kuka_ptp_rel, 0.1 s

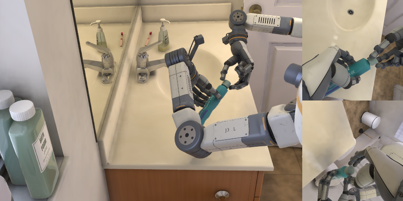R joints 82 32 -78 68 127 -100 161, 439 -42 188, -7 90 -44, -75 -34 -57, 28, tips 10 24 124, 24 66 125, 6 70 125, -10 43 56, -22 41 51. L joints 57 26 -41 85 79 -94 50, 442 24 161, -60 -48 -64, -79 26 56, 35, tips 15 -21 124, 21 -71 126, 5 -72 125, -13 -73 121, -28 -68 109. Torso joints 568. Camera -193 802 820, 65 -52 -56, -65 -76 -5

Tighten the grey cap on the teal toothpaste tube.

R: PTP_REL {A1 0.39, A2 1.08, A3 0.35, A4 0.47, A5 -0.17, A6 -0.64, A7 -0.70}
R: GRIP(44.8)
R: SET_thumb({thumb_x 1.1, thumb_y 1.8, thumb_z 0.3})
R: SET_middle({middle_x -0.6, middle_y -1.2, middle_z 0.0})
R: SET_ring({ring_x 0.0, ring_y -0.5, ring_z 1.5})
R: SET_little({little_x 0.4, little_y -1.3, little_z 2.1})
L: PTP_REL {A1 0.19, A2 0.07, A3 -0.33, A4 -0.10, A5 -0.87, A6 0.24, A7 0.36}
L: GRIP(20.7)
